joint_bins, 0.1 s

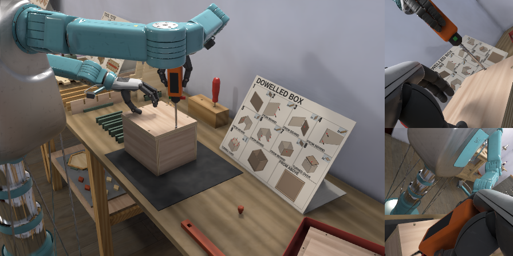R joints 75 88 -72 93 127 -99 -97, 297 -446 305, -6 1 -100, -27 96 3, 35, tips 10 20 123, 20 70 124, 5 71 126. L joints 54 -13 -91 73 12 -24 44, 338 -317 179, 17 -51 -84, -27 80 -54, 47, tips 16 -17 121, 21 -79 125, 4 -79 125. Torso joints 460. Base. Camera -672 -934 739, 80 35 -48, 41 -91 1

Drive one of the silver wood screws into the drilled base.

128 128 128 128 128 128 128 54 128 128 128 128 128 128 128 128 128 128 128 128 128 128 128 128 142 128 128 128 128 128 128 128 128 128 128 128 128 128
